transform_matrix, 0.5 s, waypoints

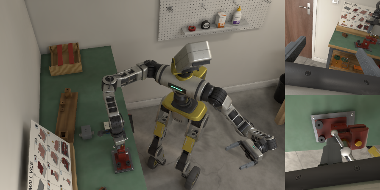R 537 -118 151, 0 0 -100, -59 -81 0, 0. L 326 446 250, 82 -57 -7, -58 -81 -4, 110. Base. Camera 1241 494 1497, -59 -38 -71, -55 84 0
right matrix: 0.807 -0.590 0.000 0.537 -0.590 -0.807 0.004 -0.118 -0.003 -0.003 -1.000 0.151; gripper: 0.000
left matrix: 0.031 -0.578 0.816 0.326 -0.076 -0.815 -0.575 0.446 0.997 -0.045 -0.069 0.250; gripper: 0.110
base: 0.000 0.000 0.000

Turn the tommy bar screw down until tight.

right matrix: 0.806 -0.592 0.000 0.537 -0.592 -0.806 0.000 -0.129 0.000 0.000 -1.000 0.151
left matrix: 0.031 -0.578 0.816 0.326 -0.077 -0.815 -0.575 0.445 0.997 -0.045 -0.070 0.250
